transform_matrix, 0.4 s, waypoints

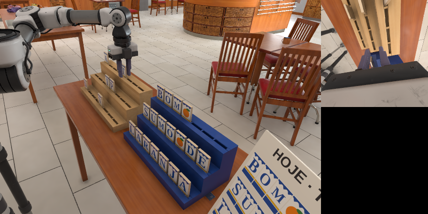R 641 80 224, 0 0 -100, 100 0 0, 26. Base. Camera 269 -709 592, 49 69 -52, 82 -57 2
matrix: 0.000 1.000 0.003 0.641 1.000 0.000 -0.005 0.080 -0.005 0.003 -1.000 0.224; gripper: 0.026
base: 0.000 0.000 0.000

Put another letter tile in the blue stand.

matrix: -0.001 1.000 -0.002 0.605 1.000 0.001 -0.001 0.234 -0.001 -0.002 -1.000 0.201
